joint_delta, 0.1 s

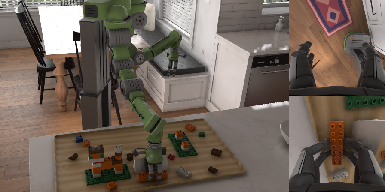R joints 59 33 33 28 142 115 -31, 370 -687 35, 0 0 -100, -41 91 0, 24, tips 19 -20 146, 18 21 146, -18 20 146, -18 -20 146. L joints 40 -39 72 82 65 -154 115, 316 396 73, 0 0 -100, 0 -100 0, 126, tips 18 74 147, 18 -74 147, -18 -74 147, -18 74 147. Torso joints 808. Base. Camera 530 -1779 982, -17 87 -46, 98 20 3

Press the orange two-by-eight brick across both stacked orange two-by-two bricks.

R497481558500467558456485t500533481i500454470m500454470r500545471 L500500500500500500500500
